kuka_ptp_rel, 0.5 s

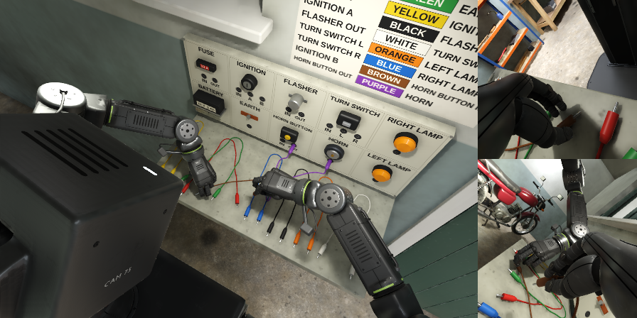R joints 38 44 -56 108 107 -46 -65, 423 -19 144, 7 50 -87, -9 87 49, 3, tips 11 30 105, 20 43 106, 5 48 106, -8 36 47, -18 35 42. L joints 74 47 -110 94 119 -55 -94, 402 163 25, 0 0 -100, 53 85 0, 22, tips 12 -22 105, 20 -56 106, 5 -56 105, -8 -34 56, -18 -33 50. Torso joints 765. Base. Camera 80 -153 868, 47 27 -84, 49 -87 -1

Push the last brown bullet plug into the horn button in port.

R: PTP_REL {A1 0.02, A2 -0.04, A3 0.00, A4 -0.08, A5 0.02, A6 -0.03, A7 -0.02}
R: GRIP(0.0)
R: SET_thumb({thumb_x -1.3, thumb_y -0.1, thumb_z 0.1})
L: PTP_REL {A1 -1.67, A2 -0.47, A3 0.62, A4 -1.65, A5 0.40, A6 0.44, A7 -1.44}
L: GRIP(0.0)
L: SET_thumb({thumb_x 1.2, thumb_y -8.8, thumb_z 0.1})
L: SET_index({index_x -0.8, index_y 9.8, index_z 0.1})
L: SET_middle({middle_x 0.0, middle_y 7.1, middle_z 0.1})
